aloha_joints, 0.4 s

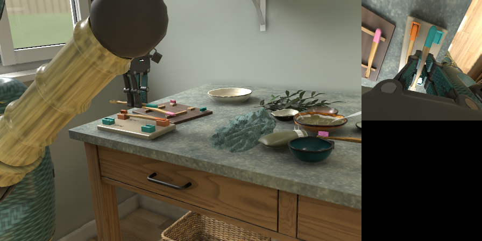R joints 138 40 78 125 -47 -88 -43, 462 -68 95, -3 -2 -100, -84 -54 4, 13. Torso joints 333. Camera 227 -1086 327, 32 90 -28, 93 -35 -6
[2.410, 0.704, 1.364, 2.185, -0.829, -1.543, -0.747, 0.11, 0.333]

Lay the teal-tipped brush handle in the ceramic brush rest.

[2.394, 0.658, 1.318, 2.177, -0.741, -1.636, -0.739, 0.00, 0.333]
